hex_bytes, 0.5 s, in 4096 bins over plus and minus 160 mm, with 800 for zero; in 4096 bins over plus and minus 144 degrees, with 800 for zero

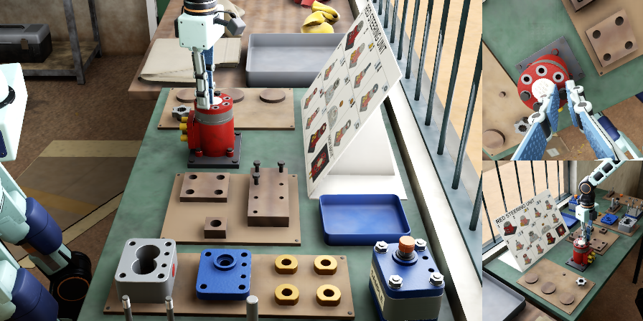R -86 558 1132, -1 100 0, -30 0 -95, 13. Base. Camera 1527, -1 53 85, 100 2 0

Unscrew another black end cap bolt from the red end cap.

7FE7F67FF80180178DEFF800800800
